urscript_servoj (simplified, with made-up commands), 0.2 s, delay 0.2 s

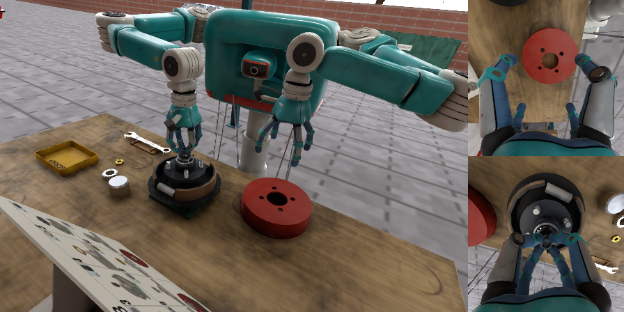R joints 82 32 -76 97 85 -85 -162, 426 -60 162, 0 0 -100, -47 -88 0, 15, tips 0 -14 122, 14 0 122, 0 15 122, -14 0 122. L joints 67 53 -55 124 -92 100 -59, 361 183 217, -1 0 -100, -78 -63 1, 112, tips 0 62 123, 62 0 124, 0 -63 123, -62 0 123. Torso joints 492. Base. Camera 872 271 488, -78 -33 -53, -44 89 9
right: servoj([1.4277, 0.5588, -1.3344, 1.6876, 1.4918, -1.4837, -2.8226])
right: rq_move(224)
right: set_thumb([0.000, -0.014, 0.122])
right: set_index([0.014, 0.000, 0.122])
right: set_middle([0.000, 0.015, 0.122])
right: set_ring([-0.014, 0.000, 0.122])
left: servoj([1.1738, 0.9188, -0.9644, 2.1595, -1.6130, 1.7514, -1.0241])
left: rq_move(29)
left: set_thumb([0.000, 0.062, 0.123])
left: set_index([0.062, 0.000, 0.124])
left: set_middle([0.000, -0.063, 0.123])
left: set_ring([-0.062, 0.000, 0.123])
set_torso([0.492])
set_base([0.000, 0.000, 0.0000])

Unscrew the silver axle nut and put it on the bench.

right: servoj([1.4428, 0.5671, -1.3299, 1.6900, 1.5119, -1.4900, -2.7952])
right: rq_move(254)
right: set_thumb([0.000, -0.005, 0.117])
right: set_index([0.000, -0.001, 0.115])
right: set_middle([0.000, 0.002, 0.115])
right: set_ring([-0.002, -0.001, 0.115])
left: servoj([1.1758, 0.9181, -0.9639, 2.1587, -1.6113, 1.7528, -1.0231])
left: set_thumb([0.000, 0.063, 0.124])
left: set_ring([-0.063, 0.000, 0.123])
set_base([0.000, 0.000, -0.0002])
